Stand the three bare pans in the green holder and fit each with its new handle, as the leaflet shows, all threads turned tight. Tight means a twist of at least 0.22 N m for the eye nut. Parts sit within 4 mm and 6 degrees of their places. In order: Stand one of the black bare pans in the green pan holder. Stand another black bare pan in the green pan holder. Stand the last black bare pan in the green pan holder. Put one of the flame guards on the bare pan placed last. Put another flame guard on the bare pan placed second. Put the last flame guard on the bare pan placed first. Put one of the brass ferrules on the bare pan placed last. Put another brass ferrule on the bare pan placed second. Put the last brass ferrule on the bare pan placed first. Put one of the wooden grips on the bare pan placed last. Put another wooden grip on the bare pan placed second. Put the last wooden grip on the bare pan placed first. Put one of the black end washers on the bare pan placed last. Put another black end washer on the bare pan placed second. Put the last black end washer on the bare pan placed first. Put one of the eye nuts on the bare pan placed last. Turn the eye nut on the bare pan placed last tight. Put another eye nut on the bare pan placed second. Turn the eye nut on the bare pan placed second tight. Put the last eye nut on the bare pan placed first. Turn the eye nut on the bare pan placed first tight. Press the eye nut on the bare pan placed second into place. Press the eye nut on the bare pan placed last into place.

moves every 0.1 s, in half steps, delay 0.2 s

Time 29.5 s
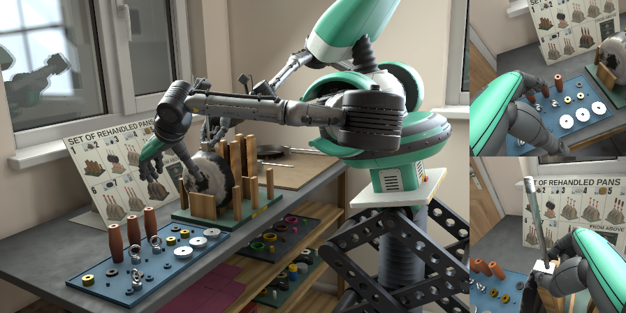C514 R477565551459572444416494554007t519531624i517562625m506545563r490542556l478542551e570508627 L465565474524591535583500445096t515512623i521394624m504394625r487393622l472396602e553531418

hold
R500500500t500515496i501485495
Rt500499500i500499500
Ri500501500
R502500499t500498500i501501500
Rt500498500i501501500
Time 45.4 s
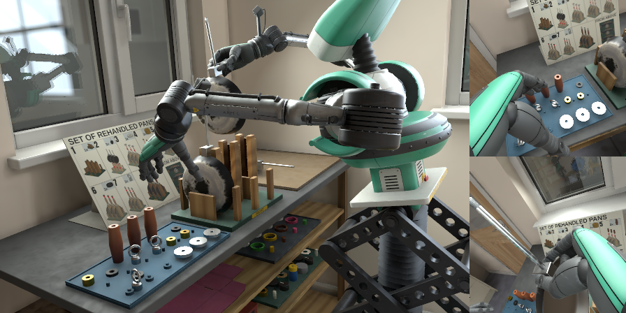C514 R486513564451544424416501555008t516529624i516560626m507545562r490543556l478541551e592507643 L465565474524591535583500445096t515512623i521394624m504394625r487393622l472396602e553531418

R498526489502500503500
R499538491502500503500e492512503
R499546496e492514503
R504552502e497518507
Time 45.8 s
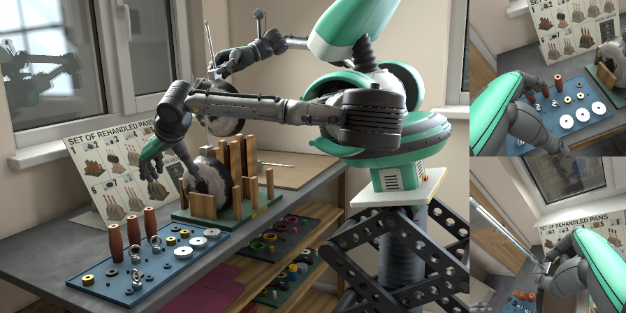C514 R485516563450544425416499555008t516529624i516560626m507545562r490543556l478541551e591508643 L465564474524591535583500445096t515512623i521394624m504394625r487393622l472396602e553531418

R510552512505500497500
R516550521508500495500
R520548527512500492500
R521548529513500491500
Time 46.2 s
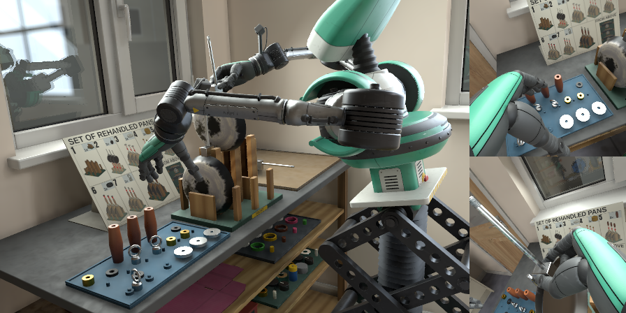C514 R486527563450545426416498555008t516529624i516560626m507545562r490543556l478541551e591512645 L465565474524591535583500445096t515512623i521394624m504394625r487393622l472396602e553531418

R517548527513500491500
R514552522513500491500e510504505
R510556512515500490500e499500498
R505558504517502489500e488494493
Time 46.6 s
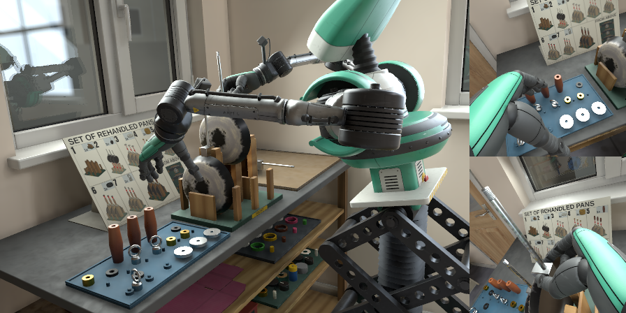C514 R490538569453554430416498555008t517529624i516560626m507545562r490543556l478541551e595514647 L465564474524591535583500445096t515512623i521394624m504394625r487393622l472396602e553531418

R502560499518502488500
R499556498518500488500
R499546498513500491500
R500532500510500493500
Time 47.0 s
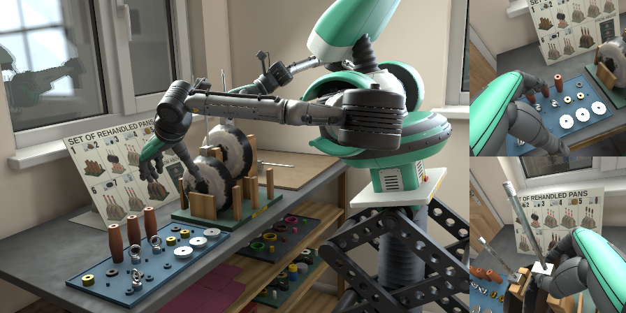C514 R491551571457565438417498555008t517529624i516560626m507545562r490543556l478541551e593514647 L465564474524591535583500445096t515512623i521394624m504394625r487393622l472396602e553531418

R503514501
R501502502t503530488
hold
hold
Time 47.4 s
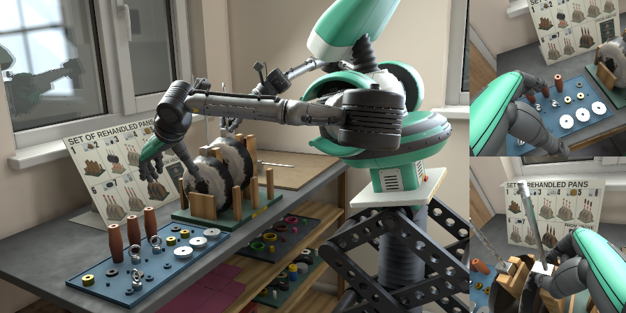C514 R491559571461572442416498555008t517529624i516560626m507545562r490543556l478541551e590515646 L465565474524591535583500445096t515512623i521394624m504394625r487393622l472396602e553531418

hold
hold
hold
R503496501
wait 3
R500500500501500502500
R500502500502500503500
R500506500
R501508502503500501500
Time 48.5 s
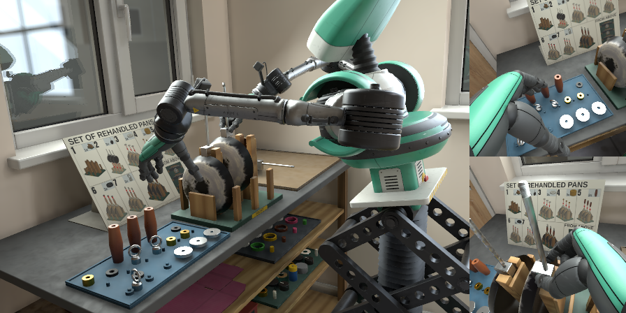C514 R491559571460572443416498555008t517529624i516560626m507545562r490543556l478541551e590515646 L465565474524591535583500445096t515512623i521394624m504394625r487393622l472396602e553531418

R501510502503500501500
R501510502501500502500
R500510500e497502499
R500510500e497502499
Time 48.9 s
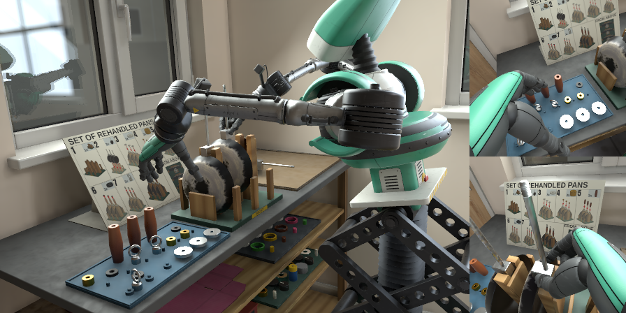C514 R490560571460572444416496555008t517529624i516560626m507545562r490543556l478541551e589516646 L465565474524591535583500445096t515512623i521394624m504394625r487393622l472396602e553531418

R502510499e497502499
R503512501
R501508502
R501508502
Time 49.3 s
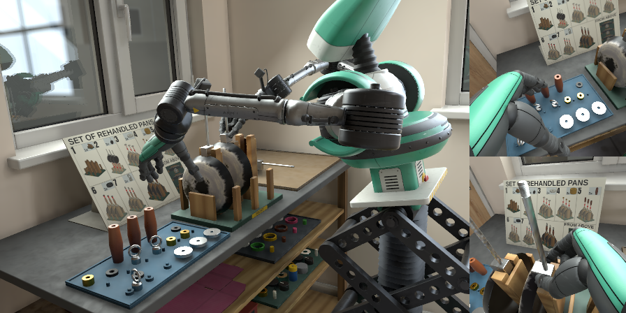C514 R490563571459572444416495555008t517529624i516560626m507545562r490543556l478541551e588517646 L465565474524591535583500445096t515512623i521394624m504394625r487393622l472396602e553531418

Rt502530488
hold
hold
R502500499t501516495i502484494
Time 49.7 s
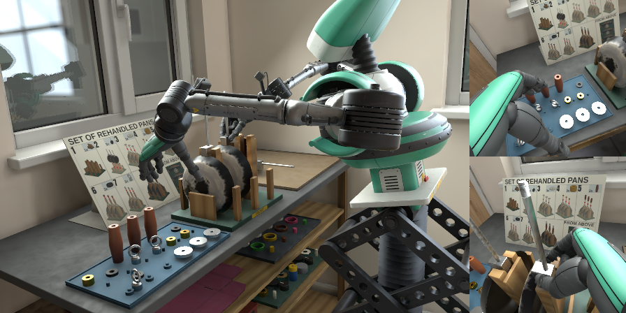C514 R490565571459572444416495555008t517529624i516560626m507545562r490543556l478541551e588518646 L465564474524591535583500445096t515512623i521394624m504394625r487393622l472396602e553531418

Rt501500500i500499500
Rt500499500i500501500
Rt500498500i500501500
R500500500t499498500i500501500
Rt500497500i500502500
Rt499492500i500509499m500499504r500498504l500499503
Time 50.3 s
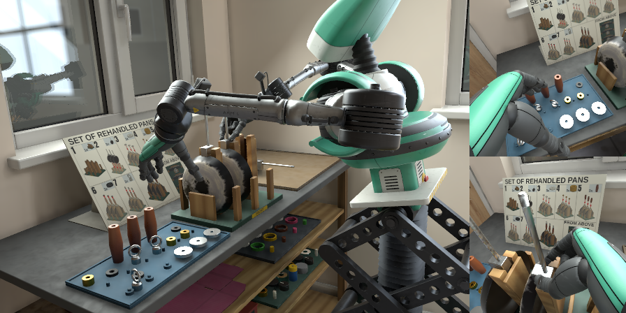C514 R490565571459572444416495555011t517528625i516562626m507545562r490543556l478541551e588518646 L465564474524591535583500445096t515512623i521394624m504394625r487393622l472396602e553531418

Rt498490500i499509499r500499503
Rt497491500m500499508r500498507l501498506
Rm500499507r500499504l500499504
Rt497495500m500500506r500500504l500500502
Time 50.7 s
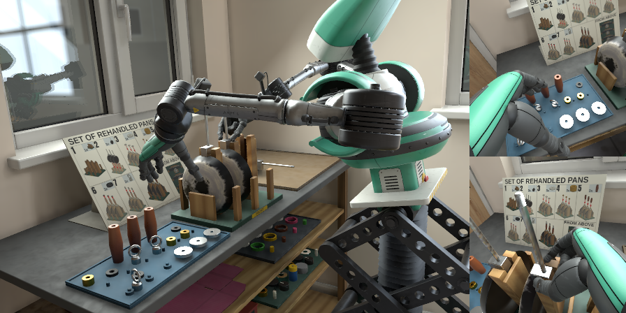C514 R490565571459572444416495555020t517522624i516569626m507544566r490542559l478541553e588518646 L465564474524591535583500445096t515512623i521394624m504394625r487393622l472396602e553531418

Rt496496500m500500502r500500502l500500502
Rt496497500m500501502r500500502
Rt496498500r500500502
Rr500500501l501500501
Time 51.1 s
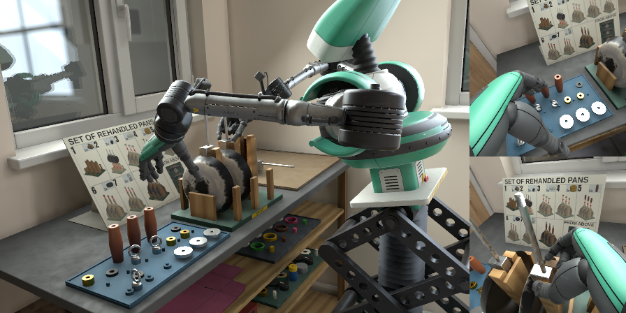C514 R490565571459572444416495555025t516518624i515572626m507543573r490541564l478539558e588518646 L465565474524591535583500445096t515512623i521394624m504394625r487393622l472396602e553531418

R505496504t496499500r500499501l501500501
R510486512
R516472528502498499500t496495500i500503500
R521460544503494498500t500499500
R523464554508486495500t502502500e564474513
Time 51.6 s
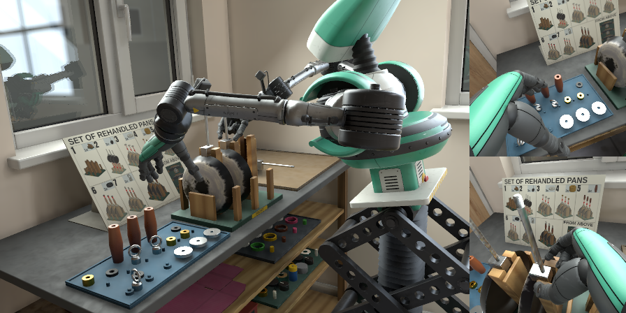C514 R491564572459572444416496555026t513517624i515572626m507544574r490540566l479539559e590518647 L465565474524591535583500445096t515512623i521394624m504394625r487393622l472396602e553531418

R522478555515478493500e556478509
R518492553518474491500e542488506
R513504549520472490500t501501500e530496506
R512510547521470491500e519508507
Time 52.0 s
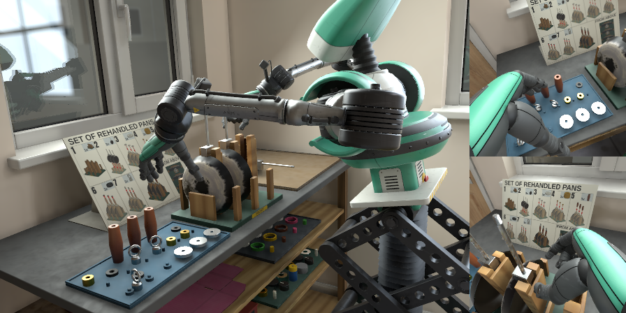C514 R496558582467576445412495546027t514517624i515575626m507544574r490540566l479539559e601514649 L466564474523591535583500445096t515512623i521394624m504394625r487393622l472396602e553531418

R511514546522470493500e514510507
R512518545523468495500
R511520543523468495500
R511522543521470496500
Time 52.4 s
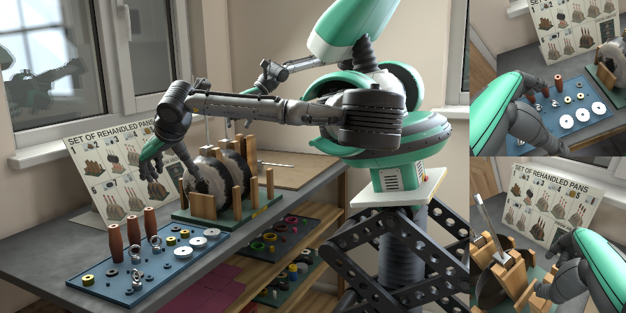C514 R500560592483586451404496527026t515518624i515575626m507544574r490540566l479539559e606514651 L465564474523591535583500445096t515512623i521394624m504394625r487393622l472396602e553531418

R513524542522470497500
R513522542523470499500
R513522542523470499500
R513524542523470502500
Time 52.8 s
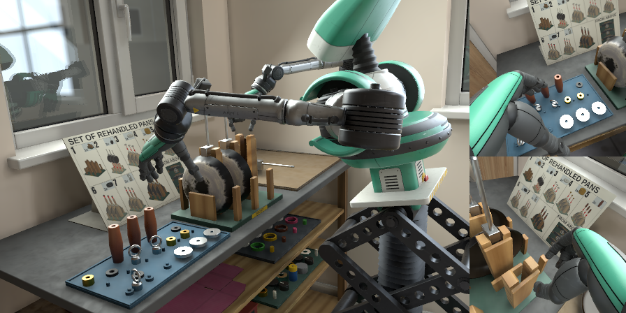C514 R503565602495593463400497504026t515518624i515575626m507544574r490540566l479539559e608519652 L465565474524591535583500445096t515512623i521394624m504394625r487393622l472396602e553531418

R512524540523470502500
R515526541523470502500
R515524541522470505500e508512505
R515524541522470507500e512510504
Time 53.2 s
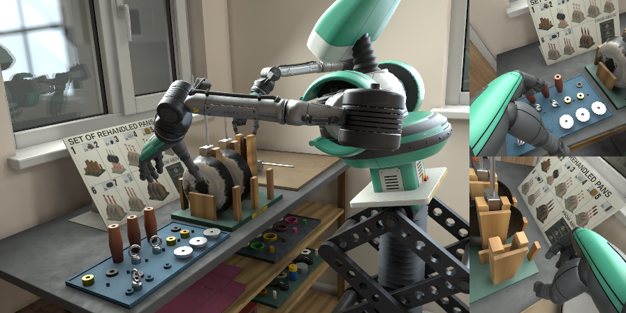C514 R506570611501598478402497482026t515518624i515575626m507544574r490540566l479539559e609523654 L465564474524591535583500445096t515512623i521394624m504394625r487393622l472396602e553531418

R515524541522470507500e515512505
R516528542519468507500e515516505
R515528545513468506500 Le497506499
R516526547510466505500
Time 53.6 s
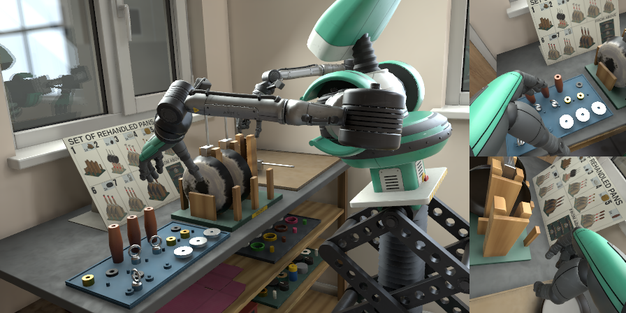C514 R509575620500600494408498460026t515518624i515575626m507544574r490540566l479539559e611525655 L466565474524591535583500445096t515512623i521394624m504394625r487393622l472396602e553531418

R518532550507464503500
R516530554501464502500
R516532554500464500500
R516532554500464500500
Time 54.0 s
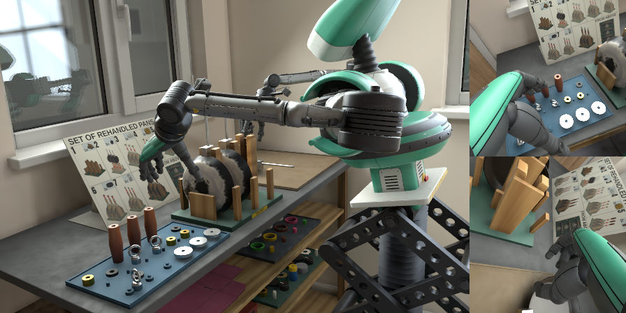C514 R512581631497600502421499439026t515518624i515575626m507544574r490540566l479539559e614531656 L466565474524591535583500445096t515512623i521394624m504394625r487393622l472396602e553532418

R518532553500464500500
R516534547502472499500e486514500
R512536537502482499500e486510500
R506532524e490506499
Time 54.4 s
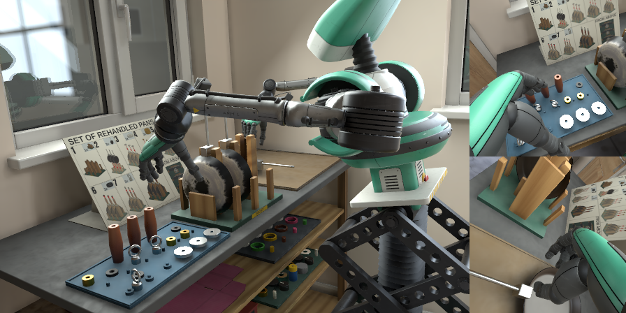C514 R516588642496600501439498420026t515518624i515575626m507544574r490540566l479539559e612536656 L465564474523591535583500445096t515512623i521394624m504394625r487393622l472396602e553532418

R502522511500496500500
R501510502
hold
hold
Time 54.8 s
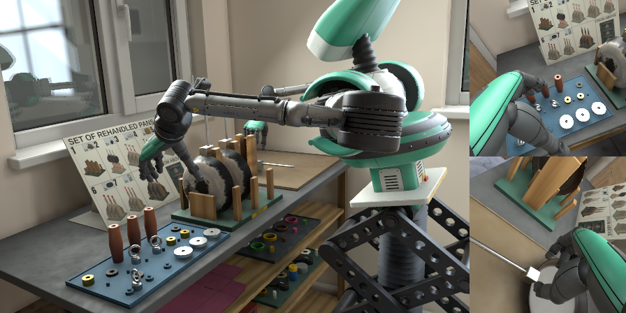C514 R517595648496600500447498415026t515518624i515575626m507544574r490540566l479539559e610538656 L465564474523591535583500445096t515512623i521394624m504394625r487393622l472396602e553531418

R501514502
R503530501502502499500
R504546499
R504550499
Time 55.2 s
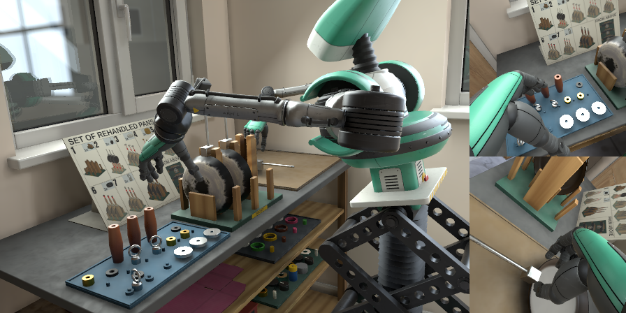C514 R517596647496600501447498415026t515518624i515575626m507544574r490540566l479539559e610538656 L465564474524591535583500445096t515512623i521394624m504394625r487393622l472396602e553531418

R503542501
R501528502
R500516500
R500510500
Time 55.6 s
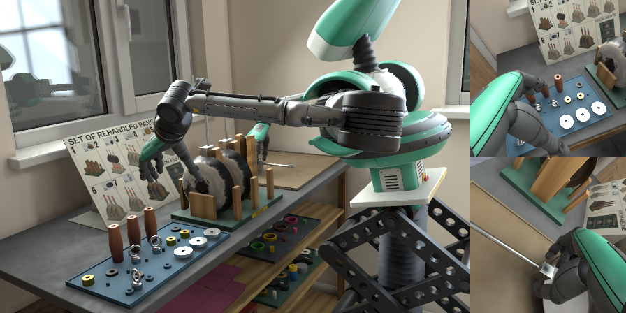C514 R518606648497600501446499416026t515518624i515575626m507544574r490540566l479539559e610542656 L465564474524591535583500445096t515512623i521394624m504394625r487393622l472396602e553531418

hold
R502502499
Rt500503500i500496500
Rt500505500i500494500
